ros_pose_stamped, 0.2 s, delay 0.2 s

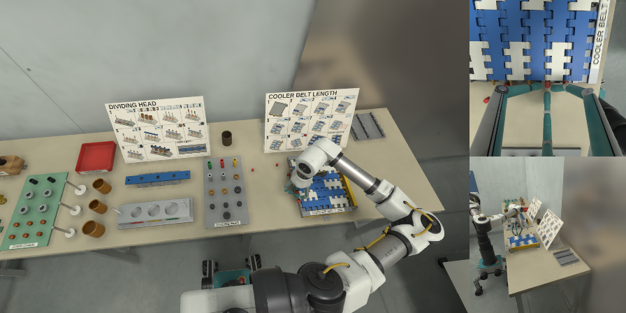R 402 -309 36, 0 -3 -100, -87 49 -1, 15, tips 0 -20 199, 10 9 198, -8 3 199. Base. Head -6 60. Camera 66 -16 997, 49 -5 -87, -10 -99 0
pose: {position: {x: 0.4015, y: -0.3093, z: 0.0359}, orientation: {x: 0.507, y: -0.862, z: 0.011, w: 0.007}}
gripper: {position: 0.0150}
thumb: {thumb_x: 0.0000, thumb_y: -0.0199, thumb_z: 0.1994}
index: {index_x: 0.0096, index_y: 0.0085, index_z: 0.1983}
middle: {middle_x: -0.0083, middle_y: 0.0034, middle_z: 0.1987}
base: {forward: 0.0000, left: 0.0000, turn_left: 0.000}
head: {pan: -0.100, tilt: 1.050}

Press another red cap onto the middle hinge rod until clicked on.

pose: {position: {x: 0.4241, y: -0.2751, z: 0.0610}, orientation: {x: 0.504, y: -0.864, z: -0.018, w: -0.009}}
gripper: {position: 0.0222}
thumb: {thumb_x: 0.0000, thumb_y: -0.0183, thumb_z: 0.2000}
index: {index_x: 0.0136, index_y: 0.0085, index_z: 0.1993}
middle: {middle_x: -0.0143, middle_y: 0.0084, middle_z: 0.1997}
base: {forward: 0.0000, left: -0.0001, turn_left: 0.000}
